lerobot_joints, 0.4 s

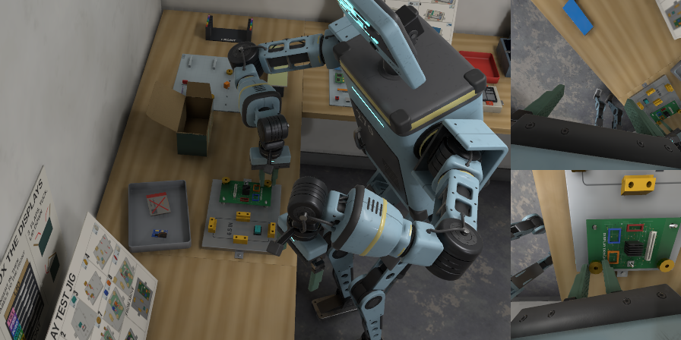R joints 91 34 -87 122 -110 91 12, 366 -110 52, 0 0 -100, 97 -25 0, 24. L joints 128 55 -88 89 100 -105 45, 512 361 306, 0 0 -100, 17 -98 0, 110. Torso joints 449. Base. Camera 958 1077 1430, -30 -64 -71, -93 38 5
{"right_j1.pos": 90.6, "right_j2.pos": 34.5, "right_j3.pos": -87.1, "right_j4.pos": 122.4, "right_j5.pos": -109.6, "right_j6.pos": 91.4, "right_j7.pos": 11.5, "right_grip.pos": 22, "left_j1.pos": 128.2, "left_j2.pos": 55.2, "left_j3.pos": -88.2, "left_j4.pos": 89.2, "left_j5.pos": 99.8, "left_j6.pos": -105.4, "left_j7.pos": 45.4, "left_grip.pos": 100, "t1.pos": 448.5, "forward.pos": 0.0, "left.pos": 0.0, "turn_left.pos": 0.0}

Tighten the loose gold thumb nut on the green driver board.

{"right_j1.pos": 85.9, "right_j2.pos": 33.9, "right_j3.pos": -82.1, "right_j4.pos": 122.4, "right_j5.pos": -111.7, "right_j6.pos": 95.5, "right_j7.pos": 60.2, "right_grip.pos": 0, "left_j1.pos": 128.2, "left_j2.pos": 55.3, "left_j3.pos": -88.2, "left_j4.pos": 89.2, "left_j5.pos": 99.8, "left_j6.pos": -105.4, "left_j7.pos": 45.4, "left_grip.pos": 100, "t1.pos": 448.7, "forward.pos": 0.0, "left.pos": 0.1, "turn_left.pos": 0.0}
